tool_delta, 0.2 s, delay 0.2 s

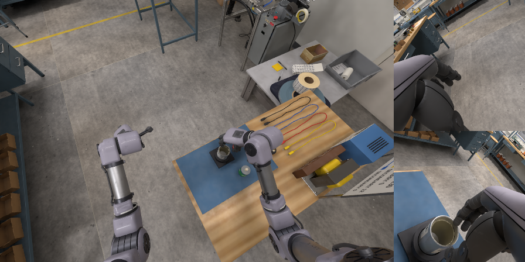R 144 698 248, 1 100 0, -85 1 52, 37, tips 15 20 125, 23 72 125, 5 72 125, -11 40 66, -27 38 60. L -294 702 296, 0 100 9, 74 6 -67, 96, tips 15 12 123, 26 -105 124, 5 -106 125, -16 -106 122, -40 -102 103. Base. Camera 826, 0 90 43, 100 0 0

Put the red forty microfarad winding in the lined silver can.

R443468501499500504487t500508499i500493500m500494499r500500499l500500499 L500500500 B500500500
